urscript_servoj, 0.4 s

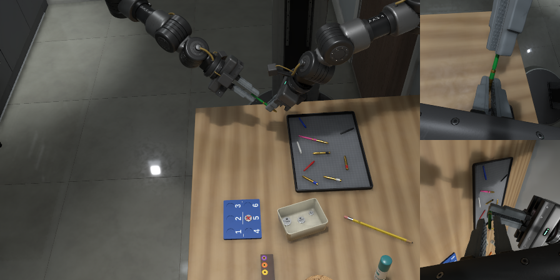R joints 80 45 -92 108 -32 8 -49, 536 -87 148, 14 81 -57, -42 57 70, 13. L joints 91 15 -100 85 -48 18 -114, 545 -33 120, -10 -56 -82, -98 18 0, 6. Torso joints 691. Camera 1509 87 1106, -62 -21 -75, -20 97 -10
servoj([1.3978, 0.7848, -1.6016, 1.8861, -0.5518, 0.1461, -0.8545]) # right
rq_move(225) # right
servoj([1.5867, 0.2580, -1.7513, 1.4902, -0.8438, 0.3085, -1.9919]) # left
rq_move(241) # left
set_torso([0.691])

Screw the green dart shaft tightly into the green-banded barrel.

servoj([1.4579, 0.7825, -1.7064, 1.8867, -0.4742, 0.1632, -1.7500]) # right
servoj([1.5855, 0.2575, -1.7521, 1.4892, -0.8430, 0.3080, -1.9929]) # left
rq_move(255) # left
